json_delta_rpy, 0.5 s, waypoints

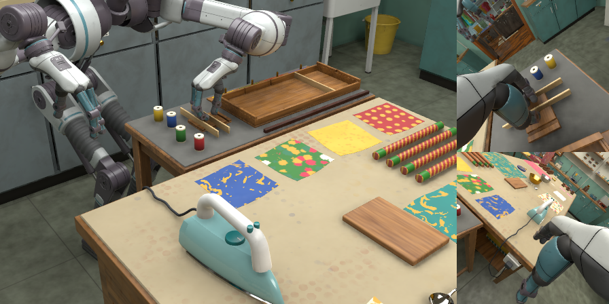R 603 -574 188, 0 0 -100, 100 0 0, 119, tips 21 -14 152, 30 130 154, 6 130 155. L 633 -117 38, 0 0 -100, 27 96 0, 20, tips 21 -37 153, 30 -79 154, 5 -78 155. Base. Camera 1597 -1317 808, -51 69 -51, 80 60 0

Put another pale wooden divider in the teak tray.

{"right": {"position": {"x": 0.0, "y": -0.2, "z": -0.1}}, "left": {"position": {"x": 0.0, "y": 0.0, "z": -5.0}, "rotation": {"roll": -0.1, "pitch": -0.1, "yaw": 0.0}, "grip": 0.15, "thumb": {"thumb_x": 0.0, "thumb_y": -2.0, "thumb_z": 0.0}, "index": {"index_x": 0.0, "index_y": 3.0, "index_z": 0.0}, "middle": {"middle_x": 0.0, "middle_y": 3.3, "middle_z": -0.2}}}
